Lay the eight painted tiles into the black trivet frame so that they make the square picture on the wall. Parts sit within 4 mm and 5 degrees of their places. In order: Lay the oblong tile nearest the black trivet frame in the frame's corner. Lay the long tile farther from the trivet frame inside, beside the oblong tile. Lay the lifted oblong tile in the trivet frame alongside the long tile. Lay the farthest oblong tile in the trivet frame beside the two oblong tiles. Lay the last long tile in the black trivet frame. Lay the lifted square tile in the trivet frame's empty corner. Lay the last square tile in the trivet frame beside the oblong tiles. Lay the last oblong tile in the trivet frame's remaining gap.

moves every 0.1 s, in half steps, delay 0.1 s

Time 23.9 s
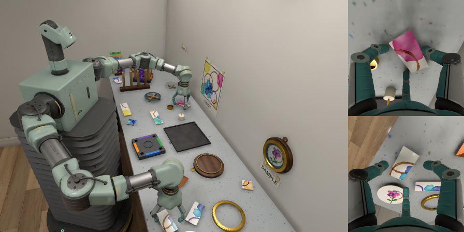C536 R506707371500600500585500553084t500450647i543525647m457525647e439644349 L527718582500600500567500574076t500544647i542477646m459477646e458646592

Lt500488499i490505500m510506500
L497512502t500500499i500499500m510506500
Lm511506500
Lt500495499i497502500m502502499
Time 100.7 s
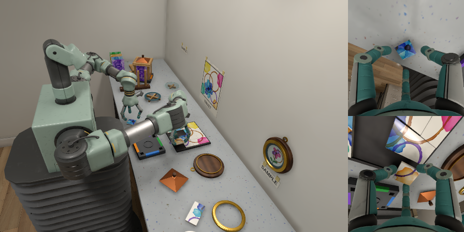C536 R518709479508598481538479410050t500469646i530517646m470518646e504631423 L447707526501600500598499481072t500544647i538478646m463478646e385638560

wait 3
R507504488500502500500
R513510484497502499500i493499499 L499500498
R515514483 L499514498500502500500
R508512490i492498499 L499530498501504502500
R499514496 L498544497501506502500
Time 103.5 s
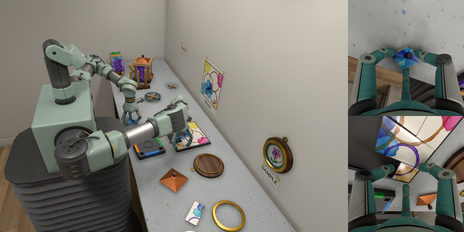C536 R521714476508598480537478410060t500464645i534520646m467519646e505634422 L447718527500600500598500478050t500530646i530482646m470483646e387641560

R502498489
R501498490
R501498490t500501500
R501500490
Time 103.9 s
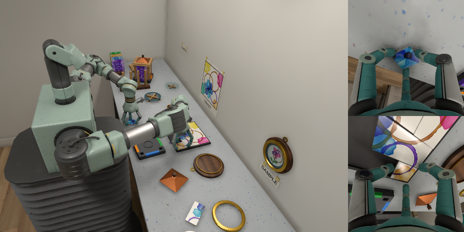C536 R521714475508598480537478410061t500462646i534520646m467519646e506633421 L447718527500600500598500478050t500530646i530482646m470483646e387641560

R502500489t500502500
hold
R501498494
R499498498
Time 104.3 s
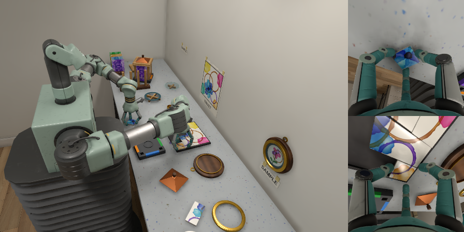C536 R521714475508598480537479410061t500462646i534520646m467519646e507633420 L447718527500600500598500478050t500530646i530482646m470483646e387641560

R497498502t500504499
R495498503
R497498502t500504499
hold
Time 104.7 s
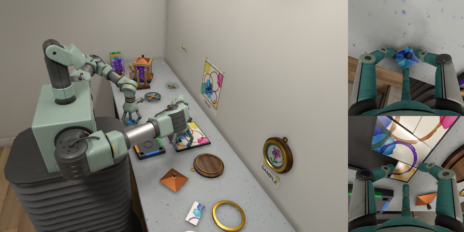C536 R521714475508598480537478410060t500464646i534520646m467519646e506633421 L447718527500600500598500478050t500530646i530482646m470483646e387641560

hold
hold
R497498502 L498482497
R494498506 L501460497
R493498507t500501500 L507422496500506500500m509503498
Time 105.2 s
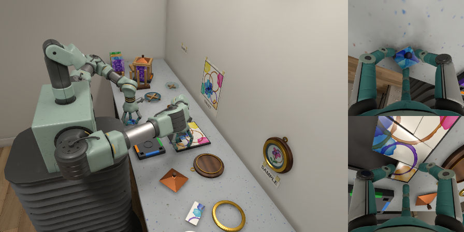C536 R521714476508598480537478410059t500466646i534520646m467519646e506633421 L447717526500600500598500478050t500530646i530482646m470483646e387641559

R495494503t500494500i502501500m497502500 L516400492500516500500
R497476499t500484501i510505500m490506501 L538408485501540497500
R500456493502504499500i509505500 L561436476502562496500
R508430476502516496500i507504500 L578468470504580495500
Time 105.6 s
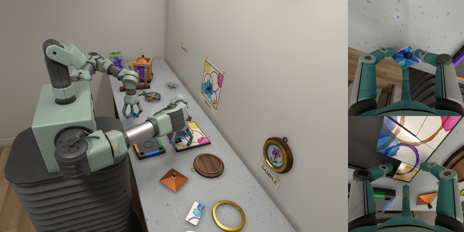C536 R521713477508598479537478410073t500456646i539522647m461522646e505633422 L450703525500600500594500466050t500530646i531483646m471482646e388638560

R516420451506534494500 L585486470506586494500
R529434421508556490500 L584496468506588494500i491503498m508504498
R537460396512574489500t500499500 L584496468508588494500
R542484383514584488500e562496377 L584498468508588494500
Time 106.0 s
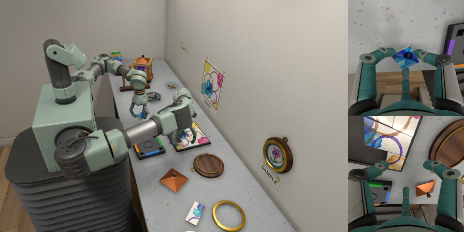C536 R524701469508598481516480403083t500450647i543525647m457525647e510624415 L465701521504600501566498425050t500530646i531482646m471482646e403640560

R543494377514588488500 L584496468508586494500e589492486
R542498379513588491500 L585498470508586494500
R539498378513588491500 L584496471511586495500
R535498379512588492500 L583498469511588495500
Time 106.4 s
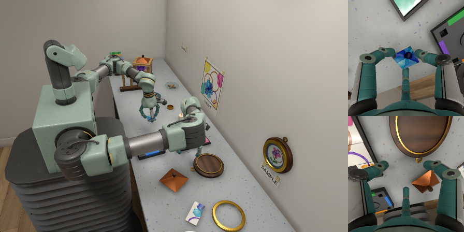C536 R531700449506599486466489407084t500450647i543525647m457525647e520623392 L479701515508600503522501402050t500530646i531482646m470482646e418639558

R528498376512588492500 L583498469514588496500
R521498376511588495500 L584496468514586496500
R512498374511590495500 L584496468515586497500
R504498372511590495500 L585496470515586497500
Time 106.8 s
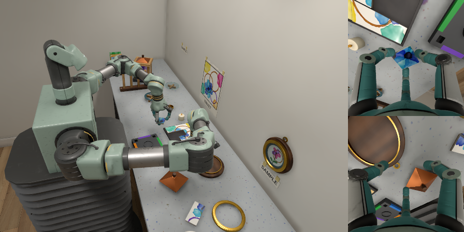C536 R536700429504599490424497435084t500450647i543525647m457525647e523625369 L494701511513599506472509405050t500530646i530482646m470482646e432637554

R497498372509590496500 L583498469515584497500
R490498372511588498500 L578498472515580497500
R486500375509588499500 L572498474515574497500
R484498381510584501500m499500500 L564504477514566500500
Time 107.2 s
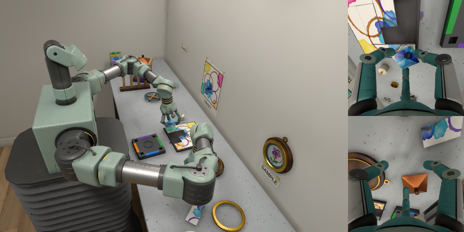C536 R536701408502600495402501481084t500450647i543525647m457525647e521628345 L508701506517598507431517430050t500530646i530482646m470482646e444634548

R484498388508578502500 L556514480513558501500
R485500402507570503500 L542528484510546501500
R487504412504562502500 L529540490507532500500
R490514430503550501500 L516542494503518501500
